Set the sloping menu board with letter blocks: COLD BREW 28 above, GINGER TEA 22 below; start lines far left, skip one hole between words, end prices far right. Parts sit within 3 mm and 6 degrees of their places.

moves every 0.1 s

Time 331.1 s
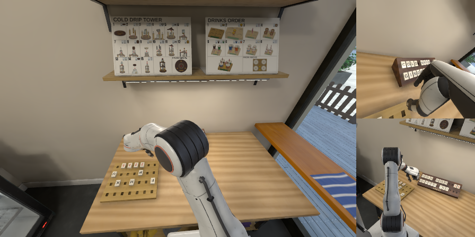C534 R460672397500599511562491578026t521533677i521601678m509561605r486557594l470556585e502551298

R453509479495461498500
R457512481495463499500
R464517484496469500500
R477522490497480501500
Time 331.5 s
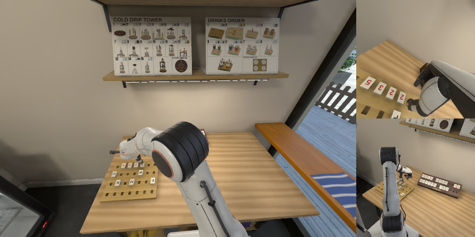C534 R438678387502600503502497600026t521533677i521601678m509561605r486557594l470556585e501551296

R488522495498489502500
R495517499
R501509500
R502503501
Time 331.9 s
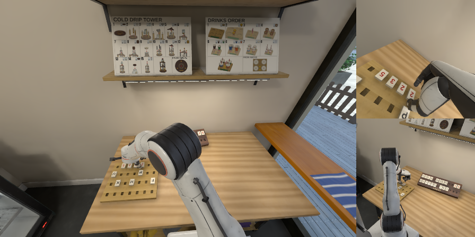C534 R434686385501600501492499600026t521533677i521601678m509561605r486557594l470556585e498553298

hold
R501500500500500501500
hold
hold
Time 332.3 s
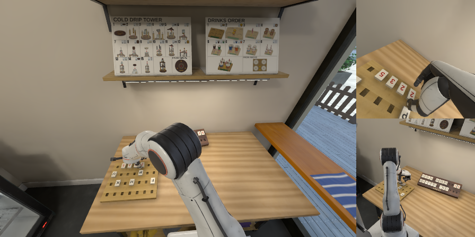C534 R434687386500600501492499600026t521533677i521601678m509561605r486557594l470556585e498553299

hold
hold
hold
R502499499
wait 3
R502499499t500502500i500498500
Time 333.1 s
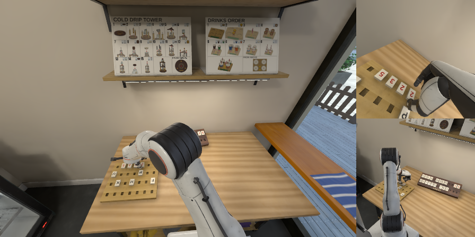C534 R434687386500600501492499600026t521533677i521600678m509561605r486557594l470556585e498553299

R503500499t500506499i500495499m500500498r500500498l500500498
R503501499t500501500i500499500m500501500r499500500l500500499
R502502500r500500501l500500501
R501506500i500501500r500500501l500500501
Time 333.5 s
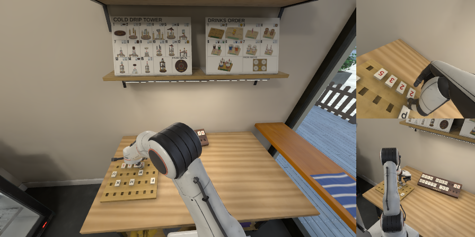C534 R435688386500600501492499600024t521535677i522599678m509562605r486557594l470556585e498553299

R501509499m500500501
R501510498
R501507499
R501503499t500499500
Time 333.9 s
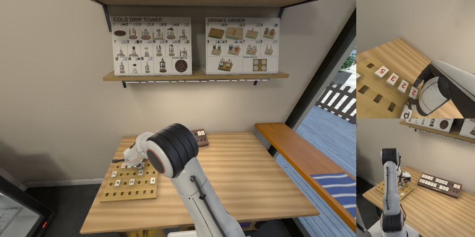C534 R435691386500600501492499600024t521535676i522599678m509562605r486557594l469556585e497555301

R501502499
R501502499500500500500
Rt500498500
hold
Rt500501500i499499500
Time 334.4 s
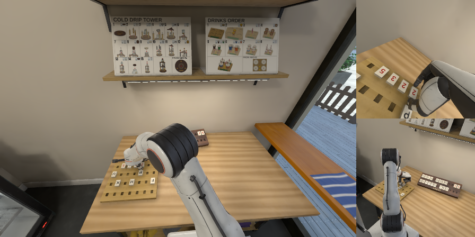C534 R435691386500600501492499600024t521535676i522599678m509562605r486557594l469556585e497555301

Rt500507501i499493501
Rt500510501i500490501
Rt501501500i501499500
Rt501503498i501495497m500500498r500501498l501500498
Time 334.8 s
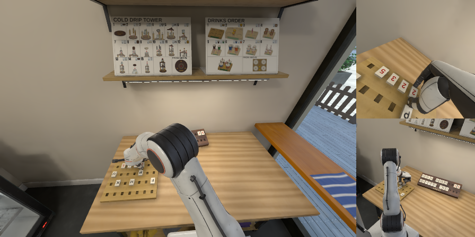C534 R435691386500600501492499600019t521539677i522596679m509562605r486557594l469556585e497555301

Rt501503498m500499495r500500496l501501496
Rt501510498i501490498r500500496
R501499499t501511499m500500495r500500496l501501496
R501497500t501512498i501490498m500500495r500500496l501501497
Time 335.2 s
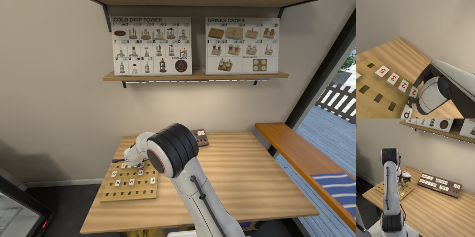C534 R435691385500600500492500600017t521539676i522594678m509561600r486557589l470557580e497555301

R501492500t501512498i501489498m500500496r500501496l500501497
R502486500t501513497i501488497m500500496r500501496l500501497
R508477502501505500500m500500496r500501496l500501497
R516471505502511500500m500500496r500501496l500501497
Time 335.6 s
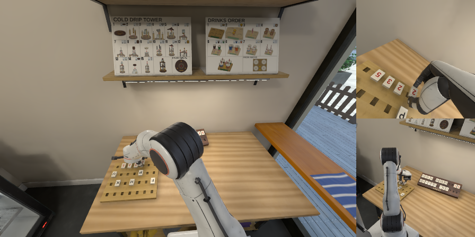C534 R436686386500600502495499600016t521540677i522594678m509561594r486558584l469558576e499553298

R530472510503521501500m500501496r499501497l500501497
R544477516503532502500
R553483519504538503500m500502498r499502498l500500498
R556486520505540503500
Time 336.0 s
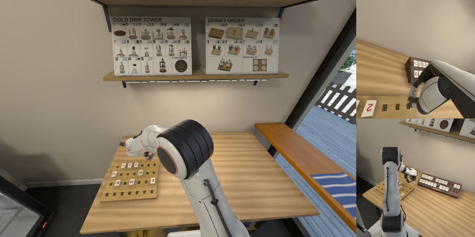C534 R456675394498600508545494589017t521540677i521594678m509563590r485560580l469559573e504549297

R557489521504541504500
R558491522504541505500
R559493522504542505500
R559494522504542506500
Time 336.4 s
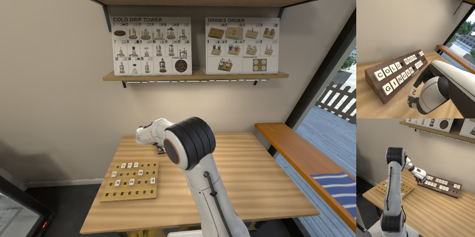C534 R481671404496599516589496546018t521540677i521594678m509564589r485560580l469559572e507551303

R559495522504542507500
R560496522503542508500
R559497522503541510500
R559498523503541511500
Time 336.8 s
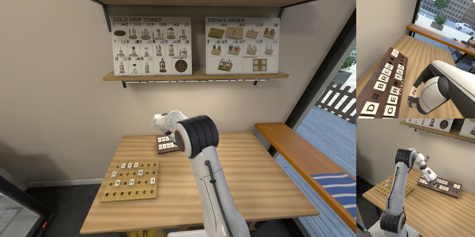C534 R503670414495597524599507492018t521540677i521594678m509564589r485560580l469559572e513556313

R559499523503540511500
R559500523503540512500
R557501523503539514500
R558503524503538515500
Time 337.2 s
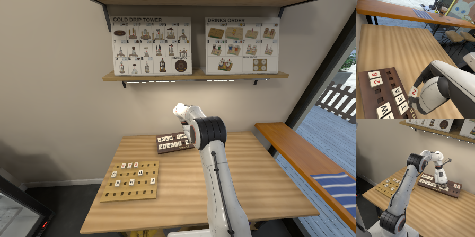C534 R531670426493594533568529432018t521540677i521594678m509564589r485560580l469559572e524565326

R554505523502535515500
R549509523502532514500
R538514521502525511500
R525519517502516508500
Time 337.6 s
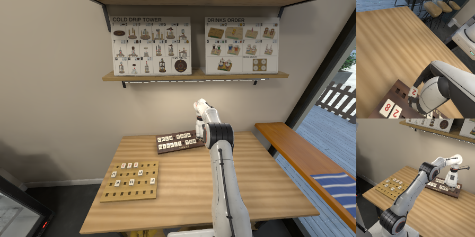C534 R549676436491592537526538411018t521540677i521594678m509564589r485560580l469559572e538579338

R511517512502507504500
R502512507
R498505502
hold
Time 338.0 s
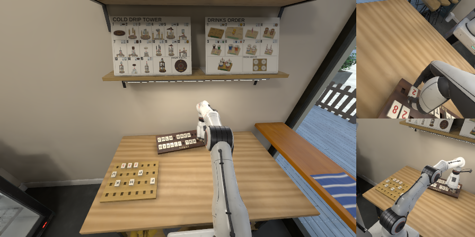C534 R551680439491592539522540411018t521540677i521594678m509564589r485560580l469559572e541586341

R500499499
hold
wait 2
R499499499
hold
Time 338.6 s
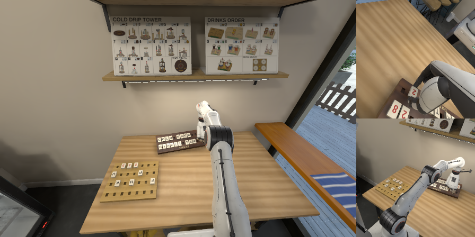C534 R550680439491592539522540411018t521540677i521594678m509564589r485560580l469559572e540585341

hold
hold
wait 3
R500502501
R500505502501501500500
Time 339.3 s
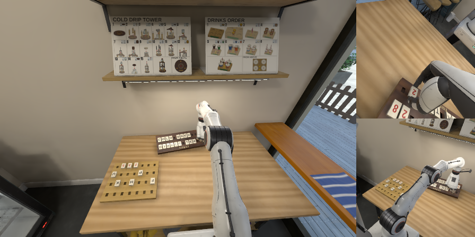C534 R550681440491592539522540411018t521540677i521594678m509564589r485560580l469559572e540586341

R499508502
R499508502
R500505502
R500502501
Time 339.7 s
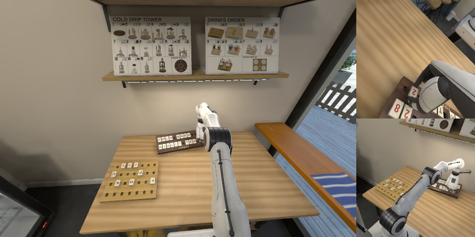C534 R550684441491591539521540411018t521540677i521594678m509564589r485560580l469559572e540588342

R500500500
hold
hold
Rt500510498i501491498r500501499
Rt500503499i500497499
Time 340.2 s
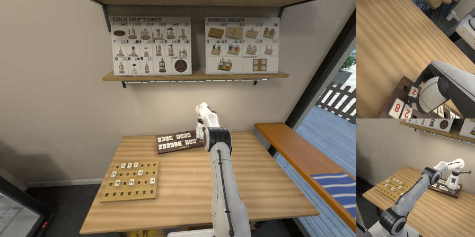C534 R550684441491591540521541411018t521540677i521594678m509564589r485560580l469559572e540589343

Rt500499500i500501500r500499500
Rt500499500i500501500r500499500
Rt500498500i500501500
Rt500498500i500502500
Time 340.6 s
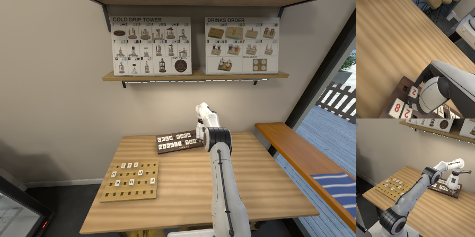C534 R550684441491591540521541411021t521538677i521596678m509564589r486560580l469559572e540589343

Rt500494500i500504500m500499502r500500502l500499502
Ri500504500m500499508r500499505
Ri500502500m500499508l501498507
Rt501496500m499500509r500498509l501499505
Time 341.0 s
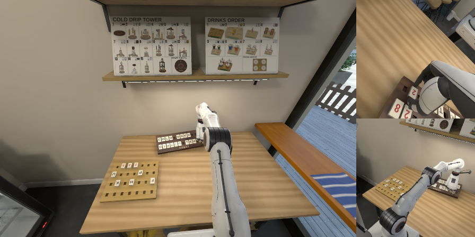C534 R550684441491591540521541411024t521536676i521600678m509562597r486559585l469557577e540588343

Rm499500503l502497505
R501495497t501495501m500500503r500499507l501498504
R500489494500499499500m500500503r500500503l501499504
R497480489500497498500t501495501r500500502
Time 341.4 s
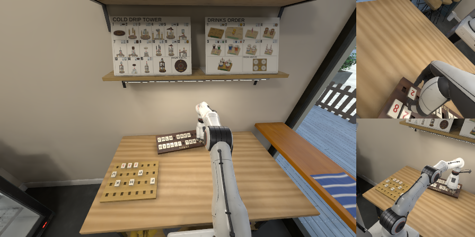C534 R550681439491591540523541412028t522531677i521601678m509562602r486557593l470555583e540586341

R490475484499493497500t500498500m500500503r500500501l500500502
R475475479498484493500t500501500m500500503l500500502
R459479475498475488500t500502500
R448485474497469485500
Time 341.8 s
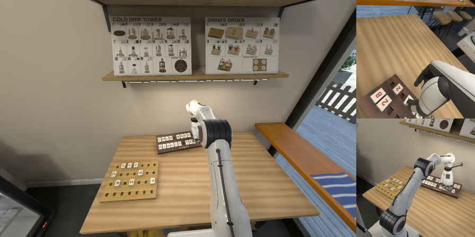C534 R537672430492593536552535422028t522532677i521601678m509562605r486557594l469555585e532571333

R444489474497466485500
R441493475497464485500
R442494476496464486500
R442495476496464487500
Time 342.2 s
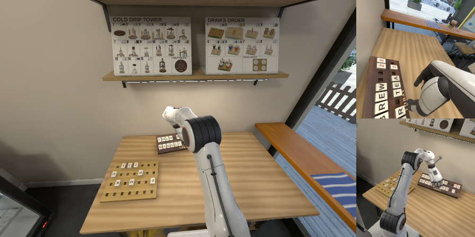C534 R512669419494596528591517462028t522532677i521601678m509562605r486557594l469555585e518561321

R443496477497464488500
R443498476497463489500
R444499477496464490500
R442500477496463491500
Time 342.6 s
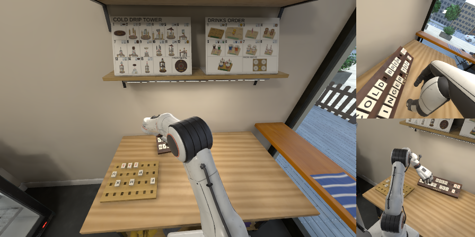C534 R487668409497598520599499517028t522532677i521601678m509562605r486557594l469555585e508556310

R443500478497463492500
R443501478496462493500
R445502478496463494500
R444503478496463496500
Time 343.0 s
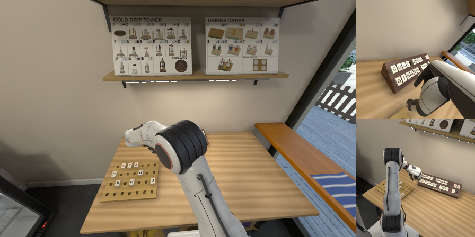C534 R462670399500599513572491569028t522532677i521601678m509562605r486557594l469555585e502553301

R444504479496463497500
R444506479496462497500
R444509479495462498500
R447512480495464499500
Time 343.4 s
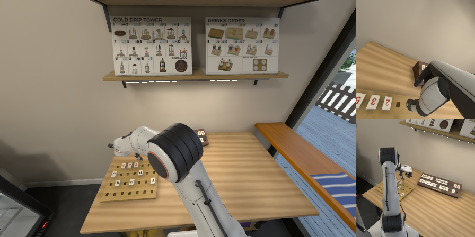C534 R437673390501600505523494597028t522532677i521601678m509562605r486557594l469555585e499552296

R453515483496468500500
R467521488497477501500
R482524493498487502500
R493521497498494503500
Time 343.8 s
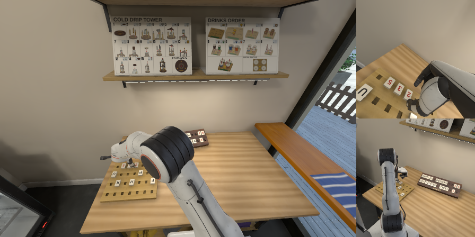C534 R424683384502600501492499600028t522532677i521601678m509562605r486557594l469555585e494555298

R499514500
R502507501500501502500
hold
R502499500
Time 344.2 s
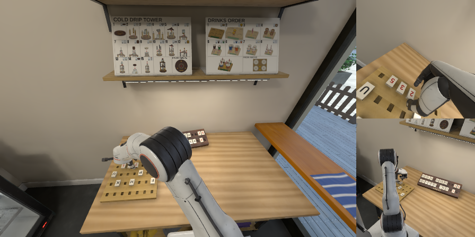C534 R424686384501600501492499600028t522532677i521601678m509562605r486557594l469555585e493557299

hold
hold
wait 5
R501501500t499503500i500498500
R501503500t500507499i501494499m500500498r500500498l501501498
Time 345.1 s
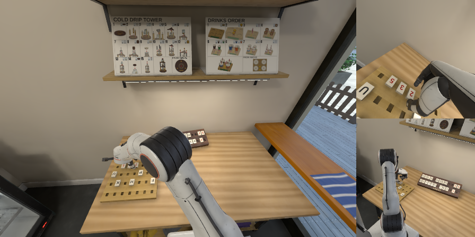C534 R424687385500600501492499600027t522532677i521601678m509562605r486557594l469555585e493557299

R501507500t500502500i500498500m500500501r500500501l501500500
R501510499t500499500r500500501
R501510499l500500501
R501507499
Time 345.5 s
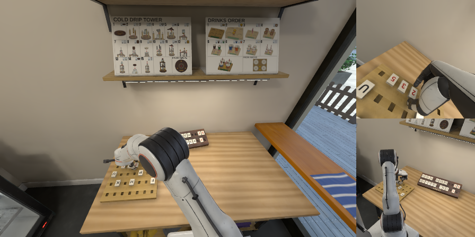C534 R424691385500600501492499600023t521535677i522599678m509561605r486557594l470555585e492559301

hold
R502502499
hold
hold
Rt500506500i500495500
